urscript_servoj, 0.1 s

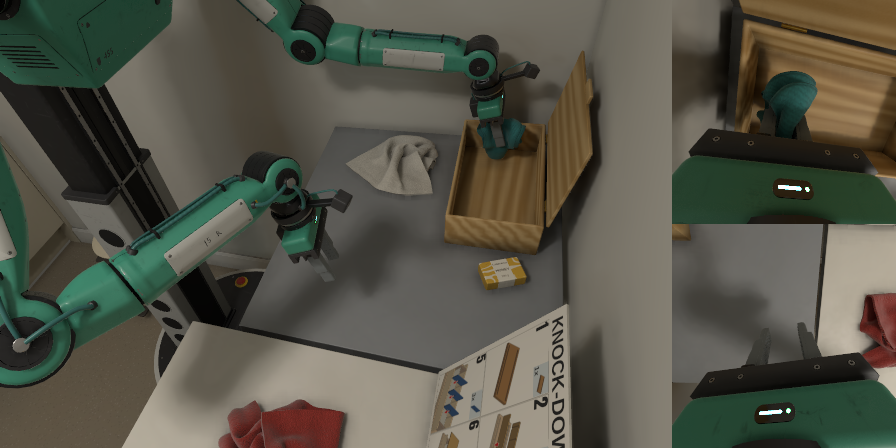R joints 24 36 -62 112 22 -83 52, 465 -151 962, 30 0 -95, 18 -98 6, 40. L joints 32 10 -7 54 13 -68 0, 731 325 904, 30 0 -95, 0 -100 1, 19. Torso joints 912. Camera 706 -623 1616, -29 63 -72, 95 28 -13
servoj([0.4213, 0.6325, -1.0836, 1.9601, 0.3890, -1.4429, 0.9094]) # right
rq_move(163) # right
servoj([0.5629, 0.1828, -0.1286, 0.9502, 0.2287, -1.1930, 0.0014]) # left
rq_move(211) # left
set_torso([0.912])

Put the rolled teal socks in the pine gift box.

servoj([0.4215, 0.6323, -1.0835, 1.9588, 0.3897, -1.4423, 0.9088]) # right
servoj([0.5859, 0.1666, -0.1345, 0.8062, 0.2281, -1.0716, -0.0233]) # left
rq_move(232) # left
